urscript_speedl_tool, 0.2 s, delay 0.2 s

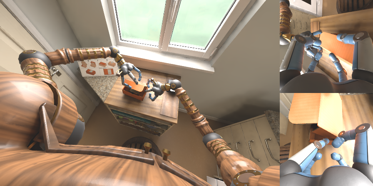R 61 728 493, -70 66 26, 68 53 50, 14, tips 0 1 178, 34 0 132, 0 35 132, -35 0 132. L -34 611 501, 55 72 -42, -79 30 -53, 76, tips 0 59 177, 36 0 173, 0 -36 172, -34 -7 171. Base. Camera 815, 0 84 54, 100 0 0

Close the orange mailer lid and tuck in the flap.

speedl(in_tool([0.000, 0.000, 0.000, 0.00, 0.00, 0.00]), a=5) # right
rq_move(254) # right
set_thumb([0.000, 0.000, 0.000]) # right
set_index([0.000, 0.000, 0.000]) # right
set_middle([0.000, 0.000, 0.000]) # right
set_ring([0.000, 0.000, 0.000]) # right
speedl(in_tool([0.016, -0.005, -0.006, 0.16, -0.15, 0.20]), a=5) # left
rq_move(128) # left
set_thumb([0.000, 0.018, 0.004]) # left
set_index([0.021, 0.000, 0.004]) # left
set_middle([0.000, -0.021, 0.004]) # left
set_ring([-0.022, 0.001, 0.005]) # left
set_base([0.000, 0.000, 0.00])
